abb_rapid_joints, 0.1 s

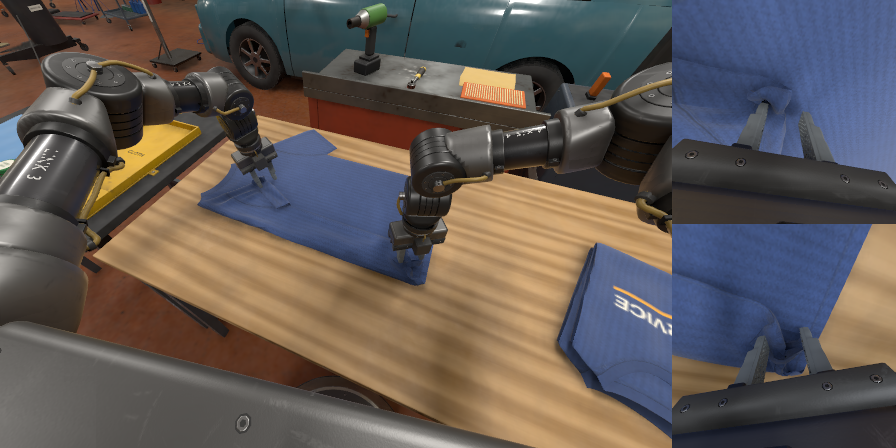R joints 100 8 -116 104 -70 3 -14, 479 -98 27, 3 -9 -100, 32 -94 10, 40. L joints 97 29 -122 61 -59 20 -7, 668 348 29, 10 -9 -99, 73 -67 14, 40. Torso joints 671. Base. Head 12 52. Camera 124 16 560, 61 12 -78, 20 -98 0
T_ROB_R: MoveAbsJ [100.4,7.6,-115.8,103.8,-69.5,3.0,-14.4], vmax, fine, tool0;
T_ROB_R: g_MoveTo 39.8;
T_ROB_L: MoveAbsJ [97.0,29.4,-121.8,60.8,-59.2,19.8,-6.6], vmax, fine, tool0;
T_ROB_L: g_MoveTo 39.6;
Set_torso [670.7];
Set_base [0.0,0.0,0.0];
Set_head [11.6,51.5];

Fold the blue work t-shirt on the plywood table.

T_ROB_R: MoveAbsJ [100.7,6.3,-116.3,103.6,-70.7,2.8,-13.4], vmax, fine, tool0;
T_ROB_L: MoveAbsJ [96.8,30.9,-120.6,62.4,-57.7,19.0,-6.4], vmax, fine, tool0;
Set_head [11.5,51.5];
